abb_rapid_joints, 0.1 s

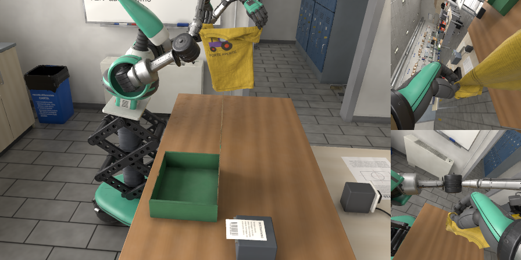R joints 128 3 -55 71 115 -95 6, 348 133 1260, -14 -1 -99, 12 99 -3, 0, tips 18 43 123, 21 57 126, 5 56 126, -13 49 122, -28 51 110. L joints 118 24 -48 54 86 -88 -51, 650 140 1261, 49 0 -87, -23 97 -13, 0, tips 16 -46 122, 20 -58 126, 4 -55 124, -13 -51 122, -28 -52 110. Torso joints 180. Base. Camera 484 -1538 1597, -8 87 -49, 100 9 1
T_ROB_R: MoveAbsJ [128.0,2.5,-54.7,71.2,114.6,-94.5,5.7], vmax, fine, tool0;
T_ROB_R: g_MoveTo 0.0;
T_ROB_R: Set_thumb [17.6,43.1,122.5];
T_ROB_R: Set_index [21.1,57.5,126.0];
T_ROB_R: Set_middle [4.9,55.9,125.6];
T_ROB_R: Set_ring [-12.9,49.4,122.0];
T_ROB_R: Set_little [-27.7,51.1,109.5];
T_ROB_L: MoveAbsJ [118.3,24.2,-47.5,53.9,86.5,-88.2,-51.0], vmax, fine, tool0;
T_ROB_L: g_MoveTo 0.0;
T_ROB_L: Set_thumb [15.6,-45.7,121.6];
T_ROB_L: Set_index [20.0,-57.9,125.6];
T_ROB_L: Set_middle [4.3,-54.9,124.3];
T_ROB_L: Set_ring [-12.7,-51.0,121.7];
T_ROB_L: Set_little [-28.0,-52.4,109.7];
Set_torso [179.6];
Set_base [0.0,0.0,0.0];

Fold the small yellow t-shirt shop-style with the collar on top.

T_ROB_R: MoveAbsJ [129.0,0.9,-54.3,68.1,114.6,-94.9,5.0], vmax, fine, tool0;
T_ROB_R: Set_thumb [21.1,79.2,100.2];
T_ROB_R: Set_index [19.3,31.6,113.7];
T_ROB_R: Set_middle [5.0,41.8,118.3];
T_ROB_R: Set_ring [-12.9,49.6,121.1];
T_ROB_R: Set_little [-27.6,51.5,109.5];
T_ROB_L: MoveAbsJ [119.2,24.2,-47.1,52.5,86.4,-88.3,-52.3], vmax, fine, tool0;
T_ROB_L: Set_thumb [20.6,-78.9,100.4];
T_ROB_L: Set_index [19.7,-33.8,114.0];
T_ROB_L: Set_middle [4.9,-45.0,119.2];
T_ROB_L: Set_ring [-12.7,-51.6,121.7];
T_ROB_L: Set_little [-27.9,-52.4,109.7];
